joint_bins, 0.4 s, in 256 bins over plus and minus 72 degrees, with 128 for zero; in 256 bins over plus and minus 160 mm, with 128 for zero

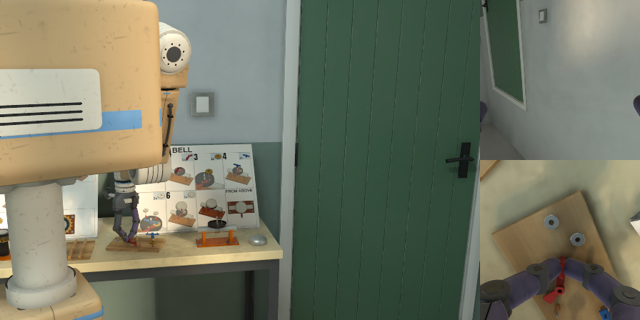R joints 16 0 5 71 12 -87 50, 392 -316 28, 0 0 -100, 40 -92 0, 0, tips 0 -6 145, 0 9 146. L joints 19 68 23 121 -52 42 0, 348 256 617, 32 -94 -7, 94 32 -4, 126, tips 0 75 146, 0 -74 147. Torso joints 706. Base. Camera -893 153 553, 81 -55 -21, -57 -82 1

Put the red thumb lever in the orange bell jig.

127 129 127 135 129 122 128 1 128 128 128 128 128 128 128 128 128 128 128 128 128 255 128 128 128 128 128 128 128 128 128 128
